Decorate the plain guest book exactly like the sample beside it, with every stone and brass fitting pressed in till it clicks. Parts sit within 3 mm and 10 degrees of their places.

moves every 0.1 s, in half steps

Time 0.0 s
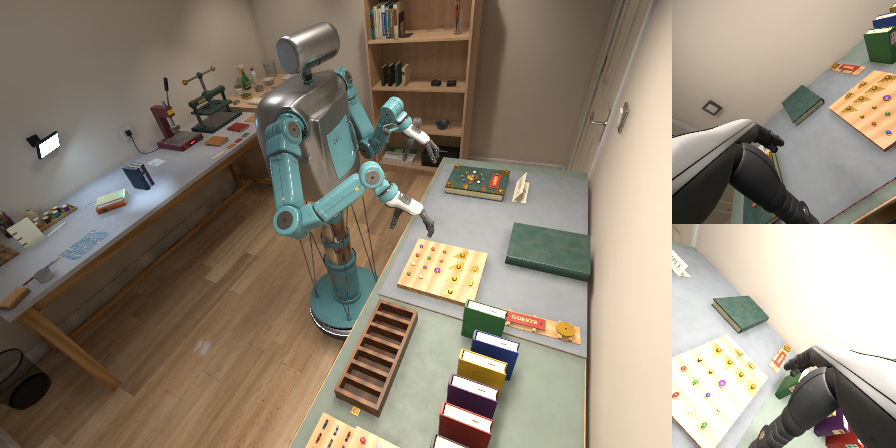C539 R526682452500600500592500461096t515488623i521606624m504606625e437662452 L551681551500600500408500539096t515512623i521394624m504394625e507687603

hold
B500500498
B501500493
B502501487
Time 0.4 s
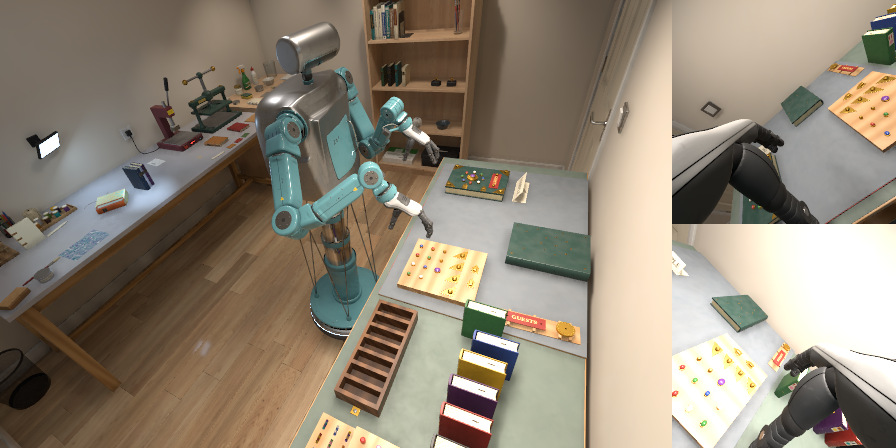C539 R525682451500600500592500460096t515488623i521606624m504606625e436662452 L551681549500600500408500540096t515512623i521394624m504394625e507687602

B502502480
B503502472
B504502466
B505502460
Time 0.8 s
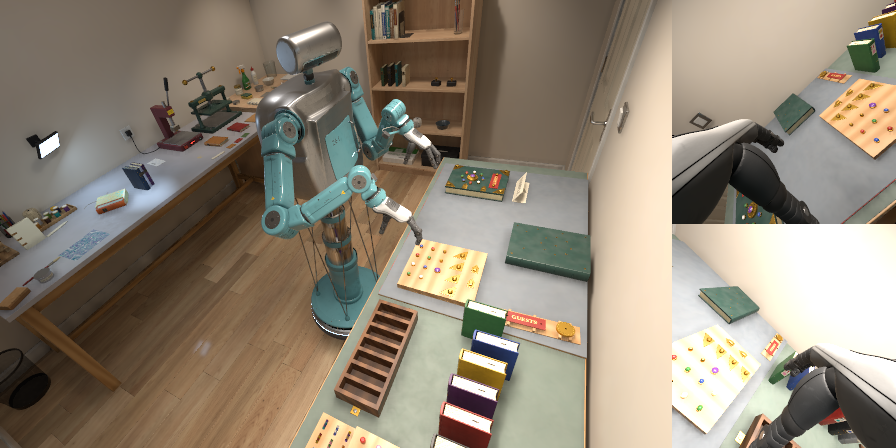C539 R517682446500600500588500453096t515488623i521606624m504606625e428662454 L550681542500600500412500547096t515512623i521394624m504394625e511687598

B505502454
B506503448
B507503444
B507504439
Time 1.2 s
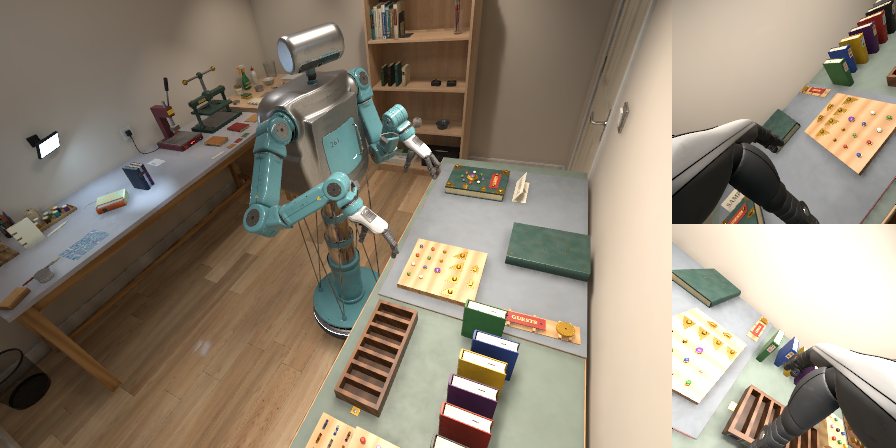C539 R496682436500600500579500438096t515488623i521606624m504606625e413662458 L546681525500600500422500562096t515512623i521394624m504394625e517687588

B507504434
B508504430
B509504427
B509504424
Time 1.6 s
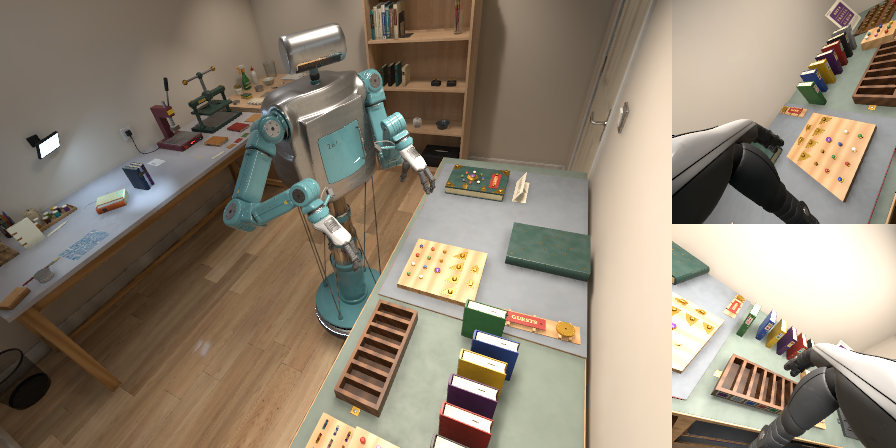C539 R470682430500600500563500423096t515488623i521606624m504606625e394662469 L538681505500600500437500578096t515512623i521394624m504394625e523687574

B509504421
B509504419
B510504417
B510505417
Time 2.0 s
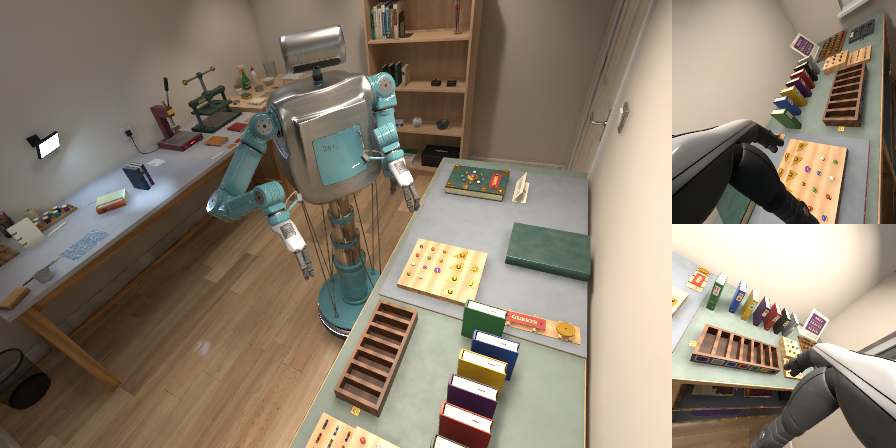C539 R438682429500600500542500409096t515488623i521606624m504606625e374662486 L523681485500600500458500591096t515512623i521394624m504394625e526687555

B510505417
B510505417
B510504418
B509504420
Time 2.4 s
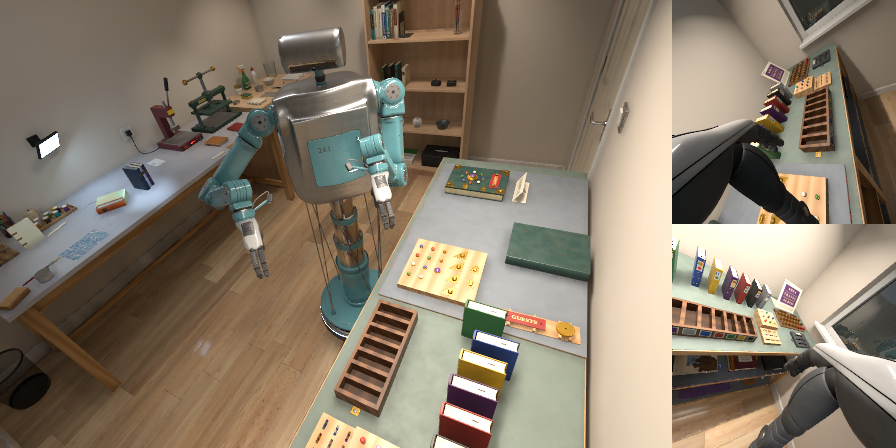C539 R407682437500600500518500402096t515488623i521606624m504606625e360662508 L503681470500600500483500598096t515512623i521394624m504394625e524687537

B509504422
B509504424
B508504427
B508504430
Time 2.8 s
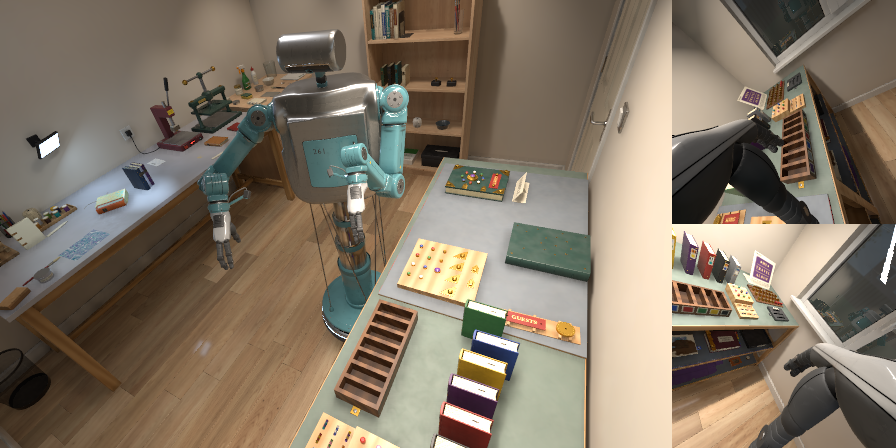C539 R382682450500600500495500400096t515488623i521606624m504606625e352662531 L483681460500600500506500600096t515512623i521394624m504394625e518687521

B508504434
B507503439
B506503445
B506503450
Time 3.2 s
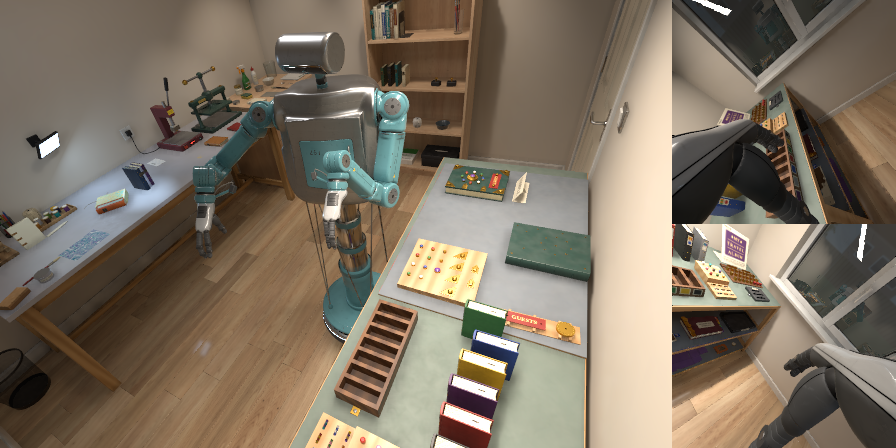C539 R366682463500600500478500402096t515488623i521606624m504606625e349662551 L467681457500600500522500598096t515512623i521394624m504394625e510687509

B505503455
B504502461
B504502467
B503502474
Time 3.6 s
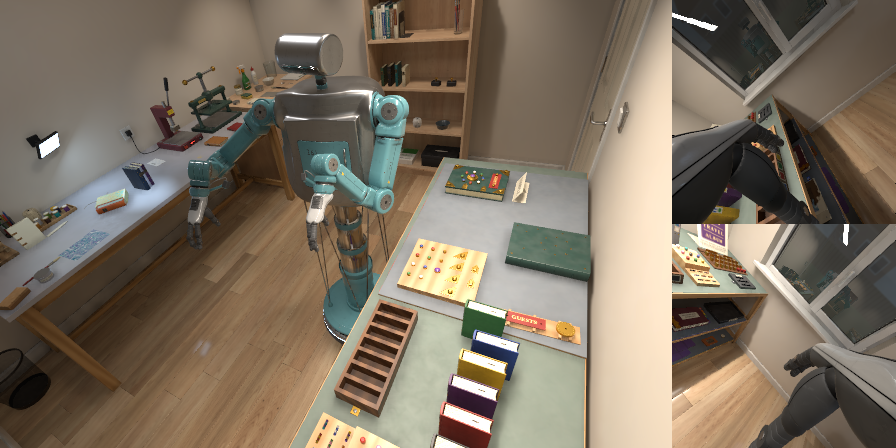C539 R354682476500600500466500406096t515488623i521606624m504606625e350662564 L454681456500600500535500594096t515512623i521394624m504394625e504687502

B502501480
B502501487
B501500494
hold
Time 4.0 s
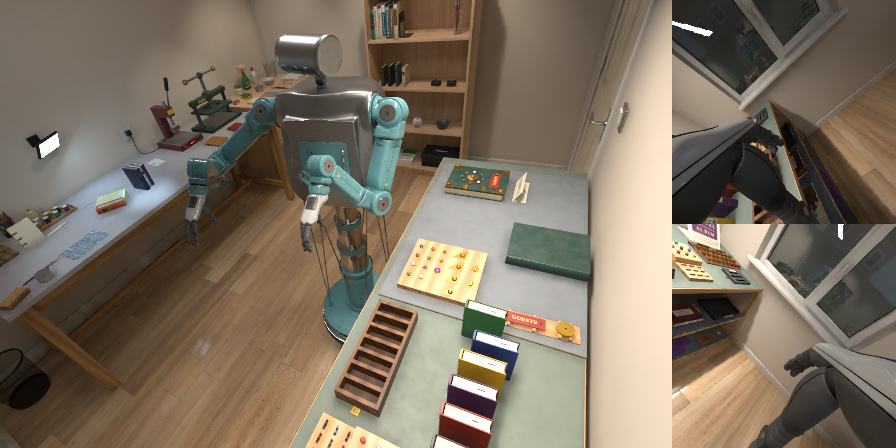C539 R352682479500600500462500407096t515488623i521606624m504606625e350662568 L451681456500600500538500593096t515512623i521394624m504394625e502687500

hold
hold
R500508500e500506500 L500508500e506506492
R500522500e498522500 L500522500e505522493
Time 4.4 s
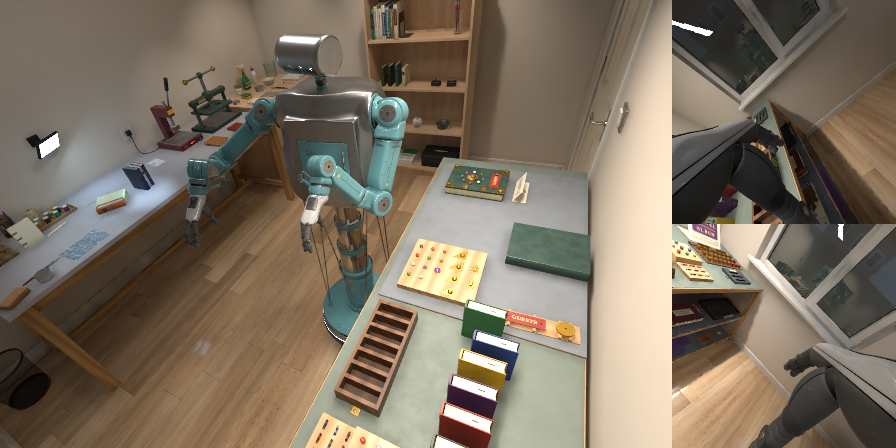C539 R352683479500600500463500407096t515488623i521606624m504606625e350663568 L451682456500600500538500593096t515512623i521394624m504394625e503687500

R500540500e498538500 L500538498e498538498
R500548500e498544500 L500548500e494548508
R500550500e498544500 L500550500e492550512
R500542500e496542499 L500542500e489546507
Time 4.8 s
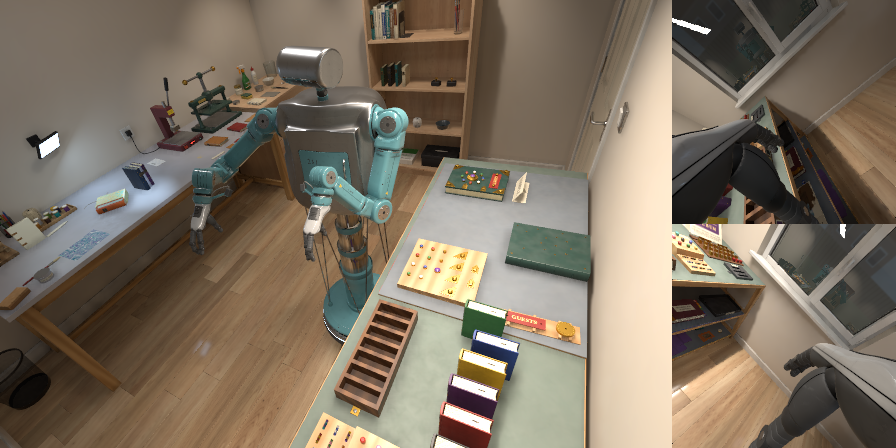C539 R352693479500600500463500407096t515488623i521606624m504606625e350671568 L451692456500600500538500593096t515512623i521394624m504394625e502696501

R500526500e495532497 L500526500e488534501
Le492514500
R500498500 L500500500
hold
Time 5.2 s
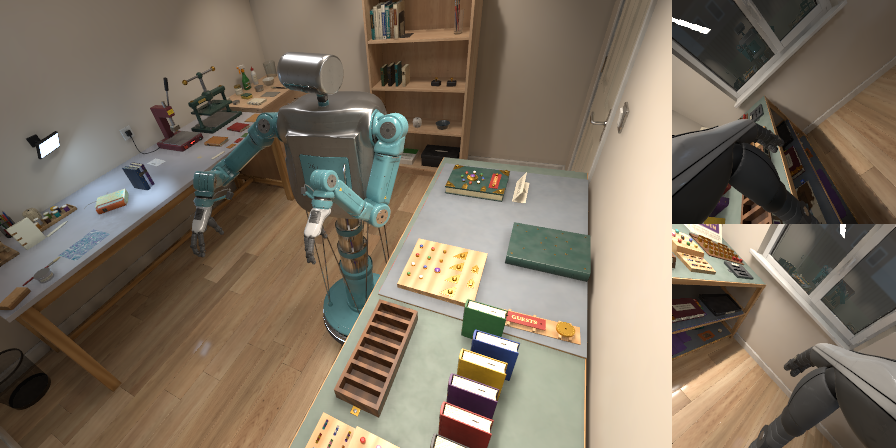C539 R352695479500600500463500407096t515488623i521606624m504606625e349675568 L451694456500600500538500593096t515512623i521394624m504394625e500701501

hold
hold
L500502498
L499500496e504500491
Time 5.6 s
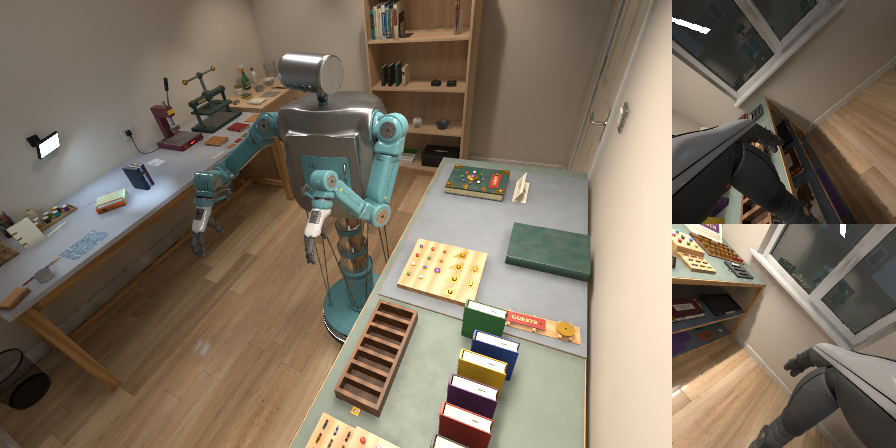C539 R352695479500600500463500407096t515488623i521606624m504606625e349675568 L451694456500600500538500593096t515512623i521394624m504394625e501701501

L496500493e507498484
L495500489e508496480
L494500485e508494480
L494500483e507492478
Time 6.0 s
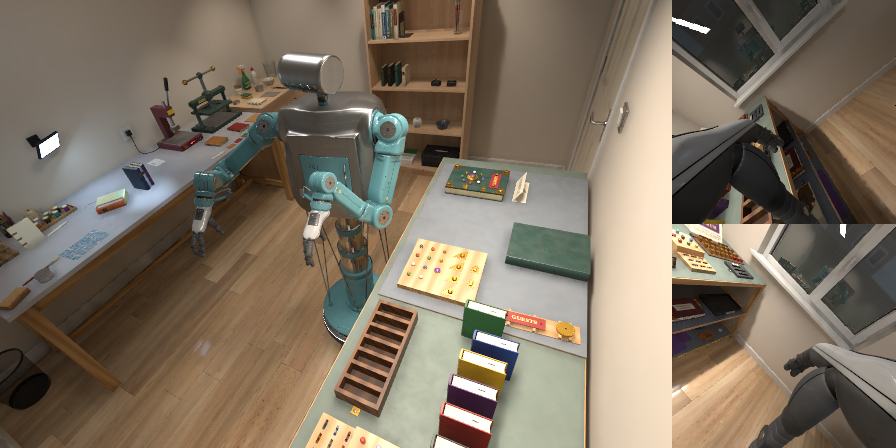C539 R352695479500600500463500407096t515488623i521606624m504606625e349675568 L450694453500600500538500593096t515512623i521394624m504394625e502700497

L494500483e507492478
L494500481e507492478
L492500481e505492478
L492500483e508492480
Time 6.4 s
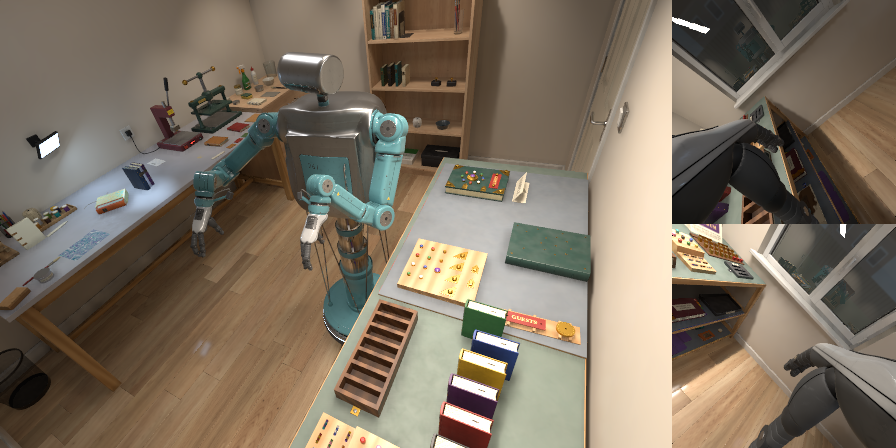C539 R352695479500600500463500407096t515488623i521606624m504606625e349675568 L448694449500600500538500593096t515512623i521394624m504394625e503698492

L494500485e508492482
L495500487e508492482
L496500491e509494484
L499500494e509494486
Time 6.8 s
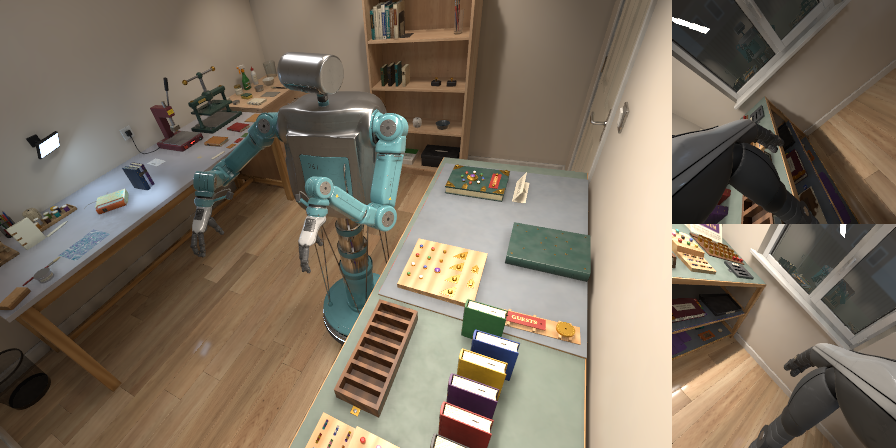C539 R352695479500600500463500407096t515488623i521606624m504606625e349675568 L447694447500600500538500593096t515512623i521394624m504394625e505696489

Le506496492
hold
L500500500
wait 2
R500504500 L500498500
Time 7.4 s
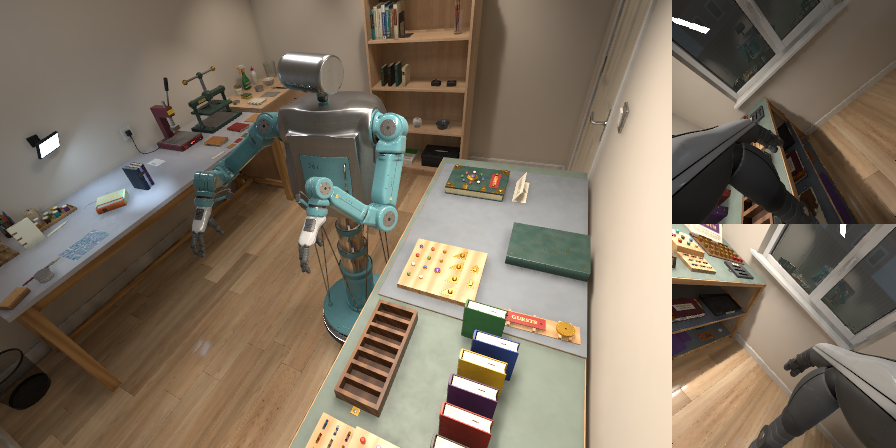C539 R352695479500600500463500407096t515488623i521606624m504606625e349675568 L447694447500600500538500593096t515512623i521394624m504394625e505696487

R500510500e500510500 Le494506493
R500518500e498518498 L500500500e491512490
R500518500e498518498 Le491512490
Re498510498
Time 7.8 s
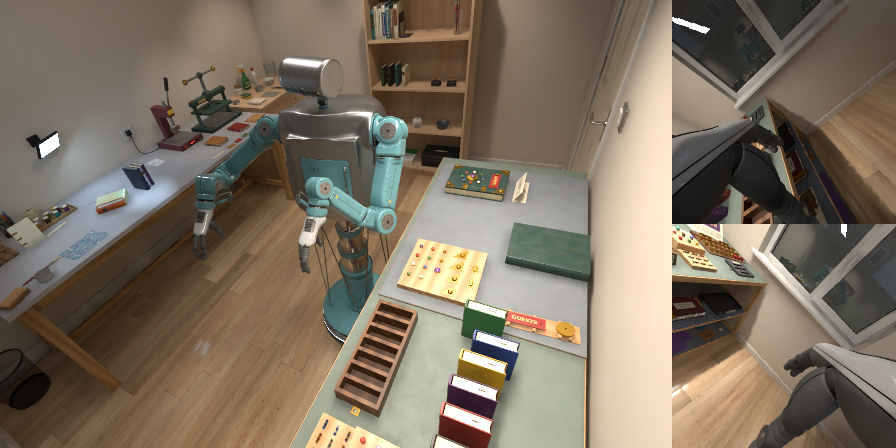C539 R352698479500600500463500407096t515488623i521606624m504606625e349678568 L447694446500600500538500593096t515512623i521394624m504394625e504698486

hold
hold
hold
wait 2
R500502500
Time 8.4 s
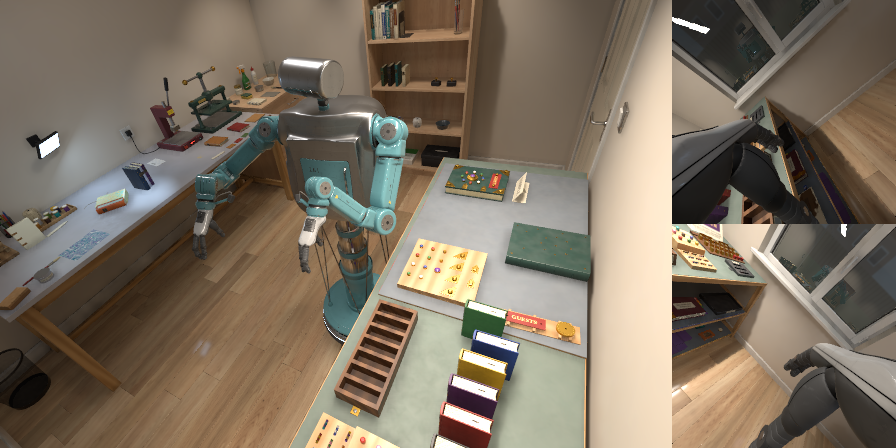C539 R352698479500600500463500407096t515488623i521606624m504606625e349679568 L447694447500600500538500593096t515512623i521394624m504394625e504698485

R500506500 Le482508519
R500508500 Le461516538
R500510500 Le454518541
R500510500 Le458514532
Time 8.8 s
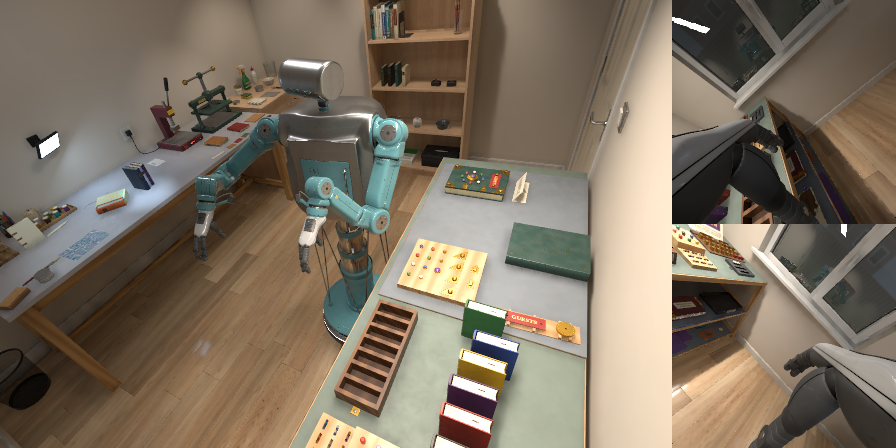C539 R352700479500600500463500407096t515488623i521606624m504606625e349680568 L447694447499600500538500593096t515512623i521394624m504394625e497700491

R500508500 Le470510521
R500506500
R500502500
hold
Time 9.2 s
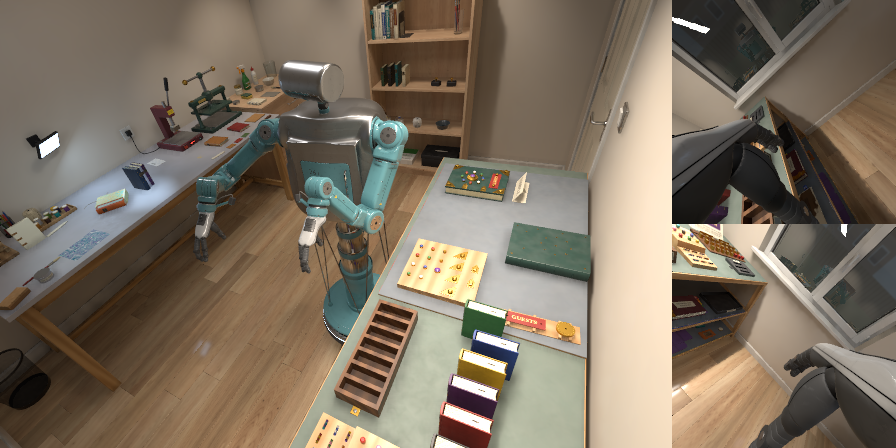C539 R352701479500600500463500407096t515488623i521606624m504606625e349681568 L447694447500600500538500593096t515512623i521394624m504394625e494702494

hold
L500502498
L497502497
L496500493e504498489
L495498489e508496480
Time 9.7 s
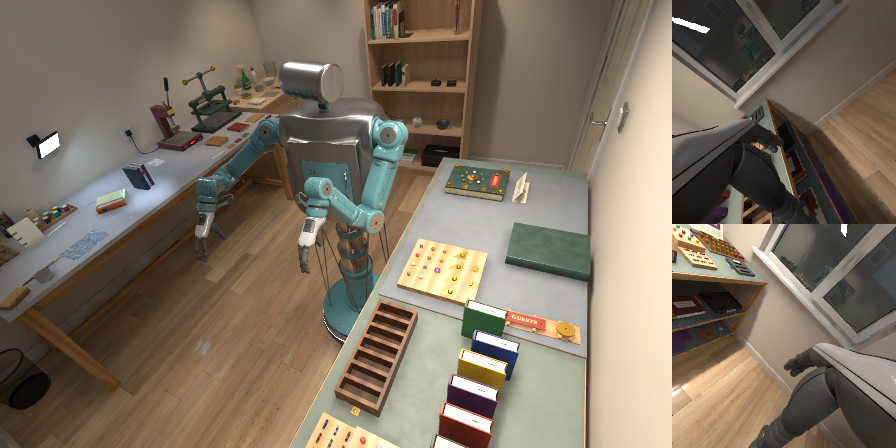C539 R352701479500600500463500407096t515488623i521606624m504606625e349681568 L446694446500600500538500593096t515512623i521394624m504394625e494701493

L494500485e510494479
L494500483e508492482
L494500481e510492479
L494500481e510492479
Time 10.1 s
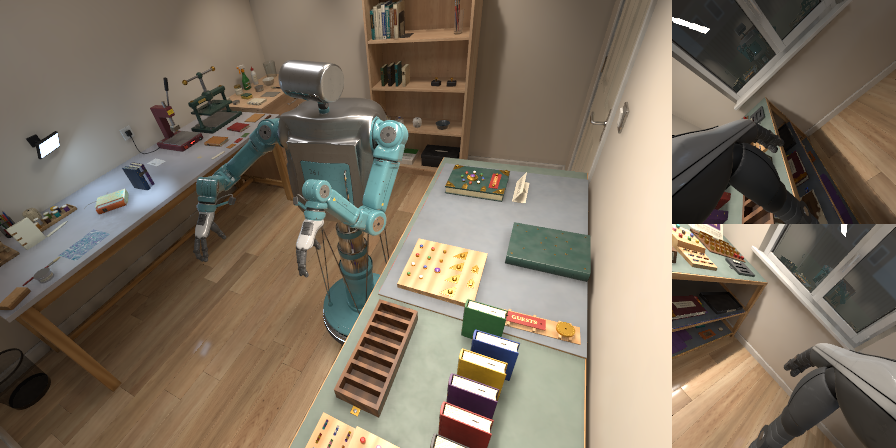C539 R352701479500600500463500407096t515488623i521606624m504606625e349681568 L445694442500600500538500593096t515512623i521394624m504394625e496700489

L494500481e508492480
L494500483e508492482
L494500485e508492482
L495500487e509492484
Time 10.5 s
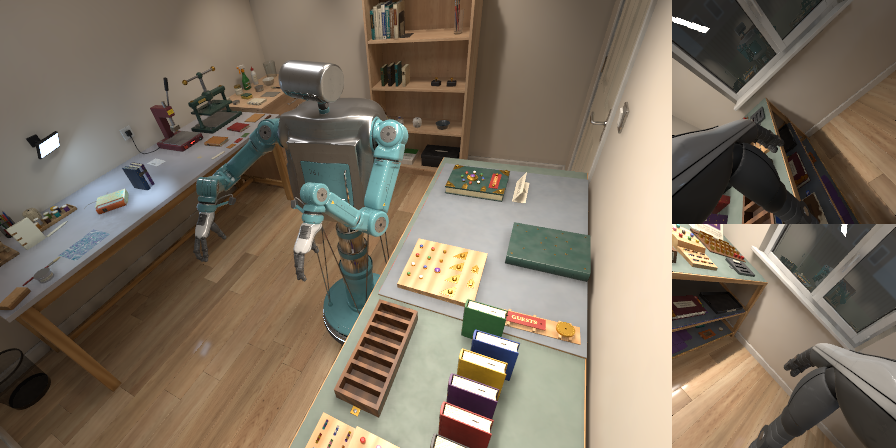C539 R352701479500600500463500407096t515488623i521606624m504606625e349681568 L444694439500600500538500593096t515512623i521394624m504394625e497698485

L496500491e511494485
L497500495e509494488
Le506498492
hold
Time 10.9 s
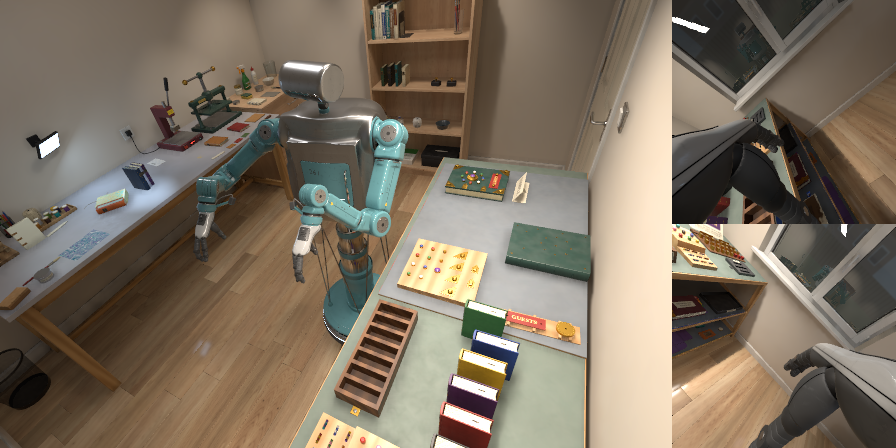C539 R352701479500600500463500407096t515488623i521606624m504606625e349681568 L443694437500600500538500593096t515512623i521394624m504394625e499697482

hold
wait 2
R500502500
R500506500
R500508500e500510500 Le497504495
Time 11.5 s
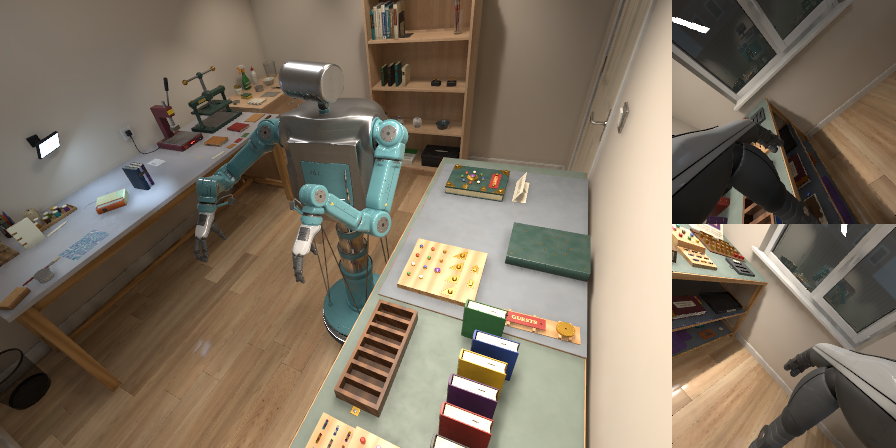C539 R352702479500600500463500407096t515488623i521606624m504606625e349681568 L443694437500600500538500593096t515512623i521394624m504394625e499697482

R500510500e500514498
R500512500e498514498
R500512500e498512500
R500512500e498512500
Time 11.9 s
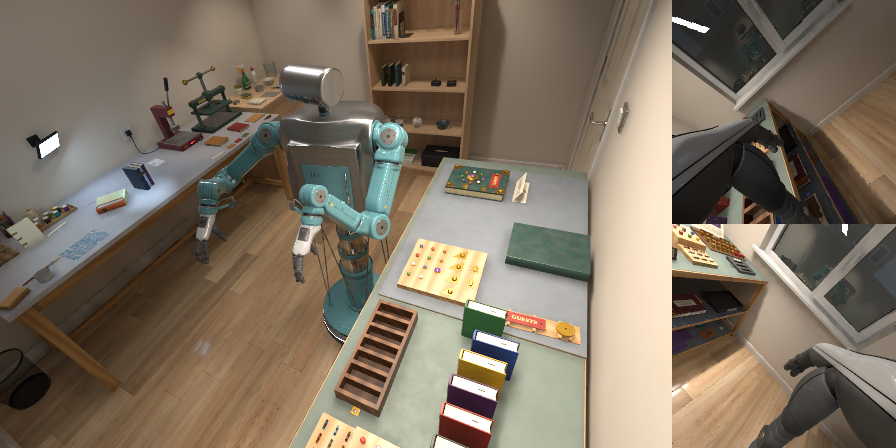C539 R352704479500600500463500407096t515488623i521606624m504606625e349684568 L443694437500600500538500593096t515512623i521394624m504394625e498698480

R500512500e500512500
R500512500e500512498 Le469514517
R500510500e500512498 Le453516535
R498508500e498508498 Le456514533
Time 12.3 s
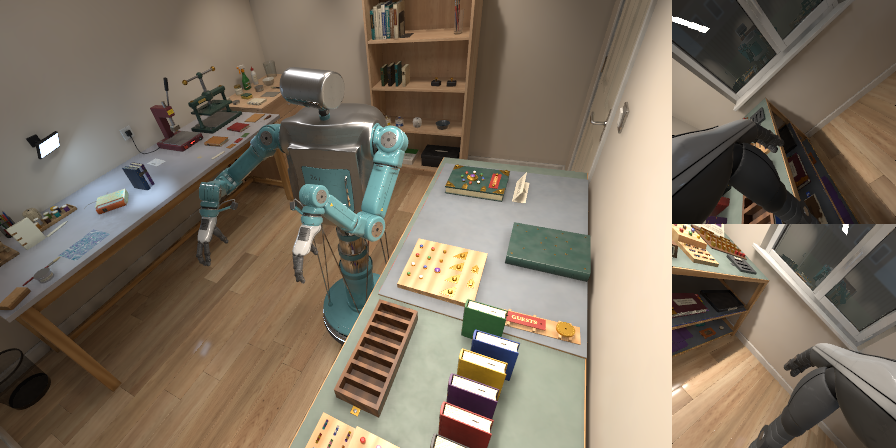C539 R352707479500600500463500407096t515488623i521606624m504606625e348687568 L443694437499600500538500593096t515512623i521394624m504394625e492701483

R500506500e498506500 Le472506521
R502506500e500504500
hold
hold
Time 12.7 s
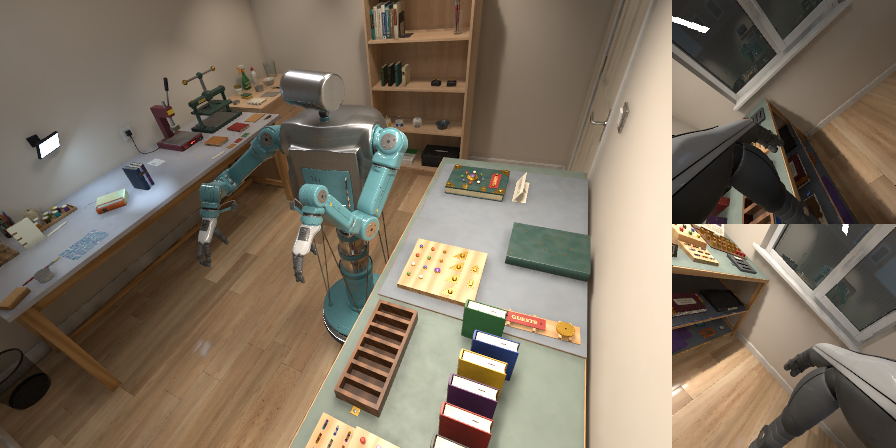C539 R352708479500600500463500407096t515488623i521606624m504606625e348688568 L443694437500600500538500593096t515512623i521394624m504394625e489702486

hold
hold
Li499500500m500513500
Li497500500m500539491
Li495500500m501556468
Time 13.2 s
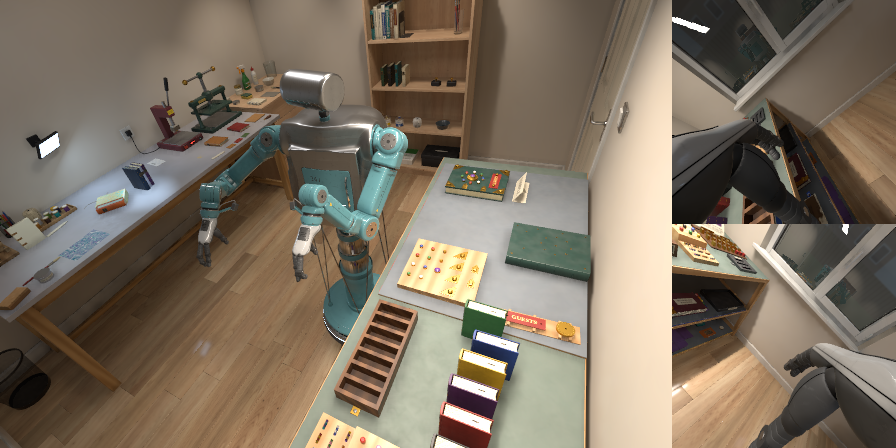C539 R352708479500600500463500407096t515488623i521606624m504606625e348688568 L443694437500600500538500593089t515512623i519394624m504422621e489702486

Li495500500m502546454
Lm502522460
hold
hold
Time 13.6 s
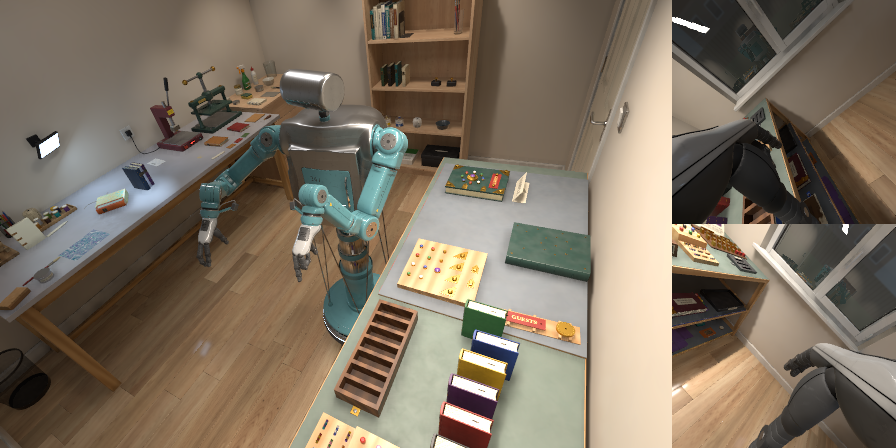C539 R352708479500600500463500407096t515488623i521606624m504606625e348688568 L443694437500600500538500593072t515512623i515395624m506456575e489702486

hold
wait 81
L512506499496500501500t500499500i500505501
L524512499491500504500t500494502i500512502e534522505
L545520498489500505500t500489501i500516498e565530497
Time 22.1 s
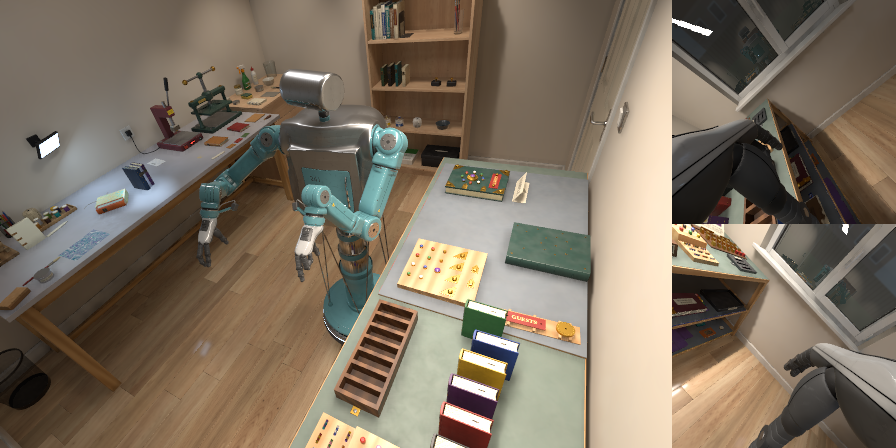C539 R352708479500600500463500407096t515488623i521606624m504606625e348688568 L445695437498600497538503593067t515510623i515400625m506456575e492704487

L565526497489500505500t500486500i500514494e594532491
L592534497491498504500t500489498i500512487e633530490
L611542501491498504500t500491493i501511485e655528506
L622544505492500502500t500489486i500503492e650526537
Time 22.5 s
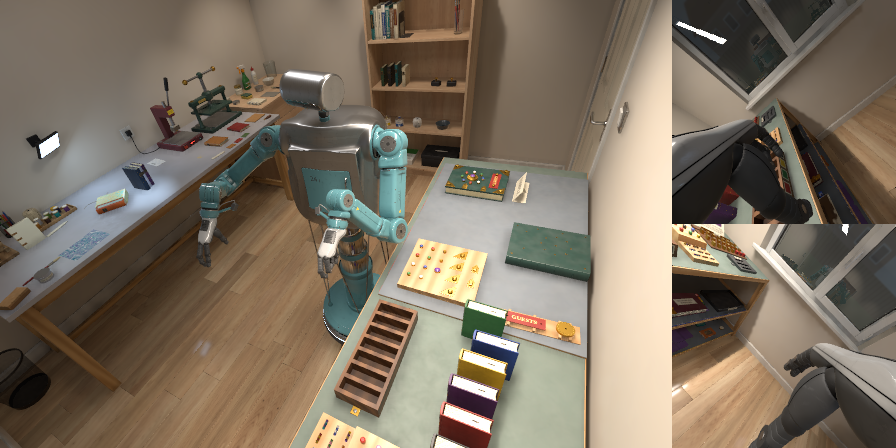C539 R352708479500600500463500407096t515488623i521606624m504606625e348688568 L463702436495599489537512592042t516495622i516420613m506456575e518711485

L623542507492500502500t500489485i500503495e634522564
R498500500 L623536509493500504500t500492494i500502499e625514580
L625534510492500502500t500487500i502514494m500500497e619504592
L625532510494500501500t500498497i500501499m500501500
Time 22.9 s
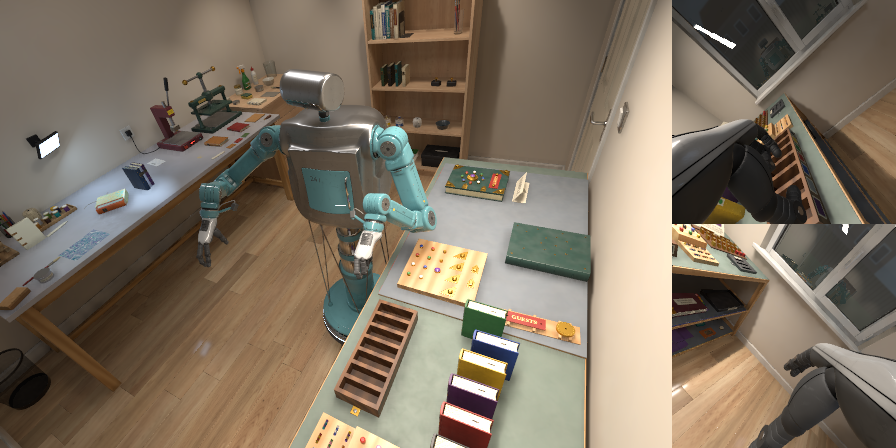C539 R352708479500600500463500407096t515488623i521606624m504606625e348688568 L489710437493598483537518591026t516482611i516426607m506456574e546714501

L625532510494500501500t501492494i501507497m500500499
L625530510t500504496i499494502m500500501
L625528510496498501500m500500501
L627526510
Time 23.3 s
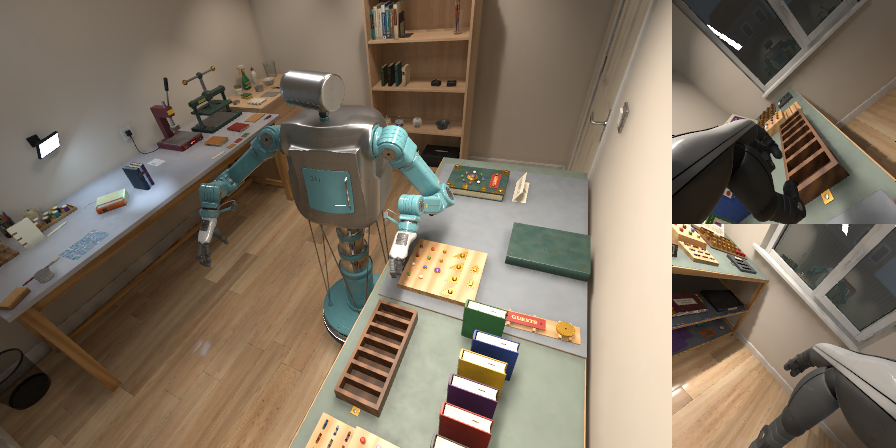C539 R352708479500600500463500407096t515488623i521606624m504606625e348688568 L516716439491598480536522591024t516480606i516426607m506456574e566707523

L629524507e542460583
L628522505i500499500e534460566
L628522504
L627520500
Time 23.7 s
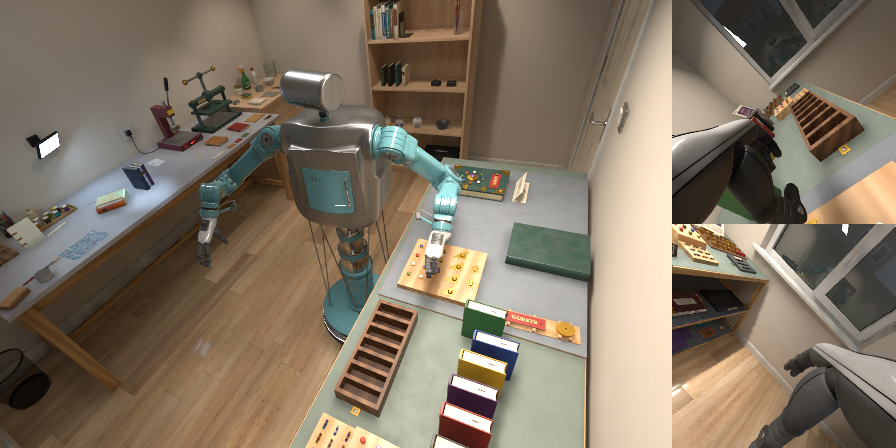C539 R352708479500600500463500407096t515488623i521606624m504606625e348688568 L543721439491597480536522591027t516482607i516424608m506457574e574698537

L628518495502498498500
L627516489503498497500
L625516484505500497500e524480478
L626514475505500497500e519490459
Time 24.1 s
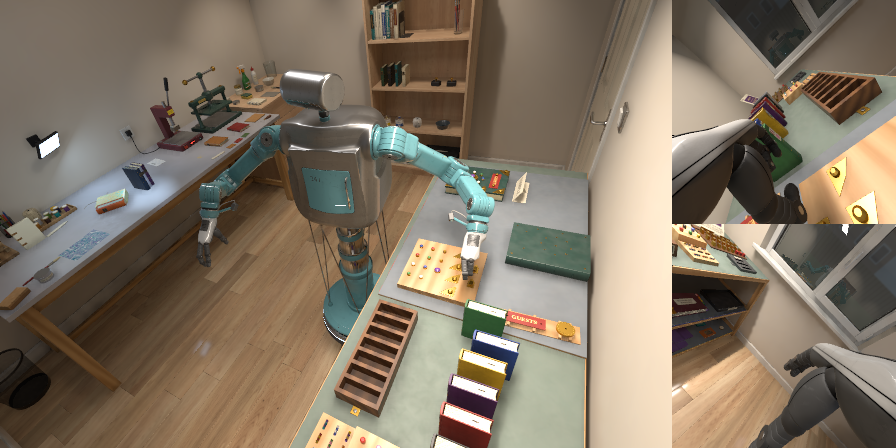C539 R352708479500600500463500407096t515488623i521606624m504606625e348688568 L570724437492598481536520591027t516482607i516424608m506457574e580692537

L624512468505500497500e522486444
L619510456507498496500
L615510447507498496500
L605510439507500496500
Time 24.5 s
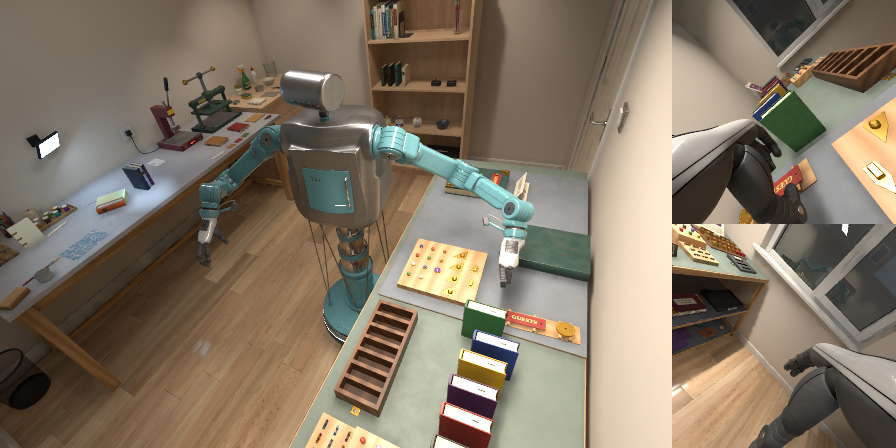C539 R352708479500600500463500407096t515488623i521606624m504606625e348688568 L595727427494599486536516592027t516482607i516424608m506457574e585687522

L595508433509500496500
L576506437509498494500
L554502449509498494500
L531502466511498493500
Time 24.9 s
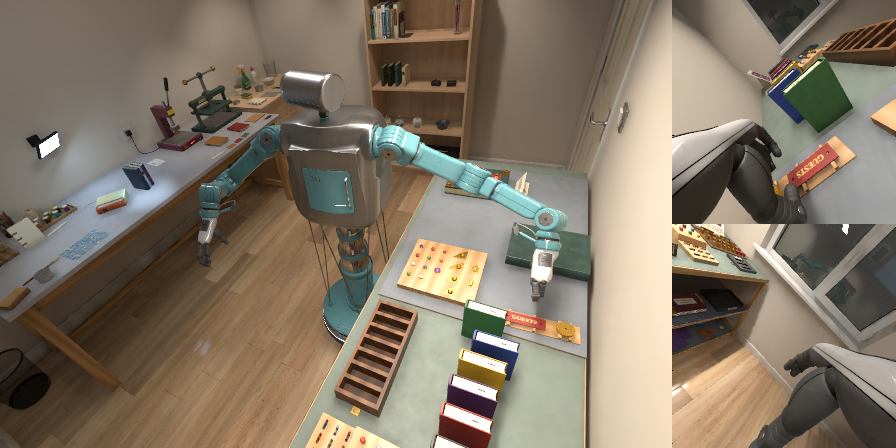C539 R352708479500600500463500407096t515488623i521606624m504606625e348688568 L611728415496600492536509593027t516482607i516424608m506457574e587677500

L518500481511498493500
L508500492
L503500497
L502502500502500500500
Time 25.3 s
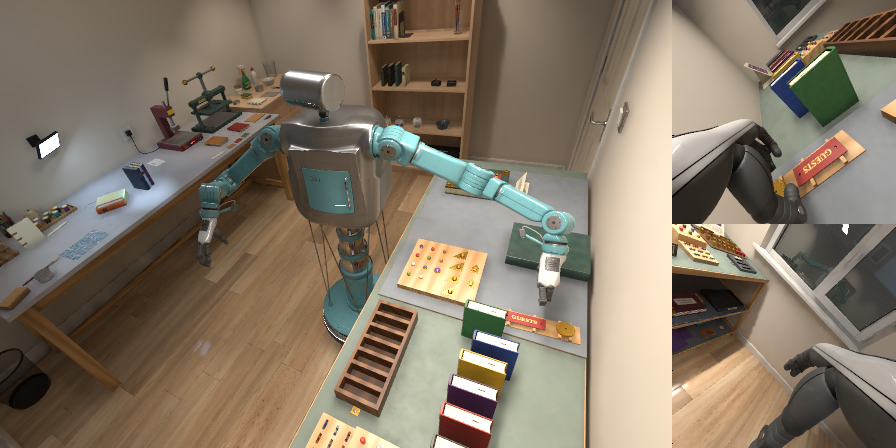C539 R352708479500600500463500407096t515488623i521606624m504606625e348688568 L614728412499600496535504593027t516482607i516424608m506457574e586673494

hold
hold
hold
hold
R500508500e500508500 L500508500e498514500
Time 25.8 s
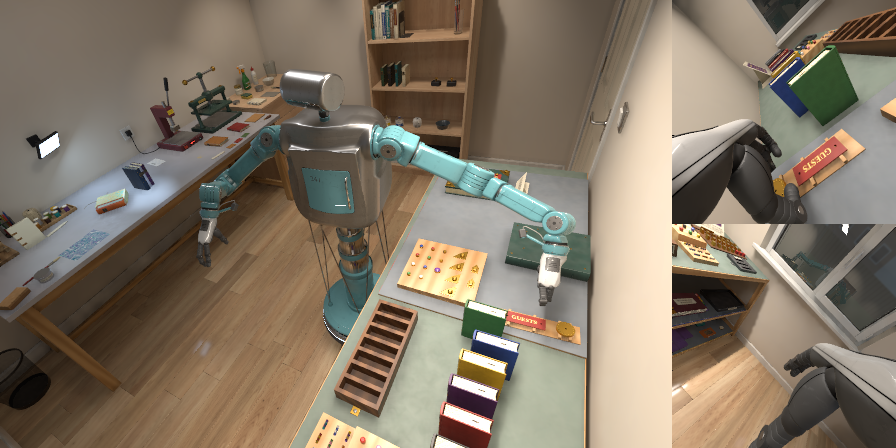C539 R352708479500600500463500407096t515488623i521606624m504606625e348688568 L614728412499600497536503593027t516482607i516424608m506457574e586673493

R500526500e498522498 L500524500e493538495
R500542500e496538499 L498542500e488558492
R500550498e496544501 L498552498e488564491
R500550498e496544501 L500550498e488560491
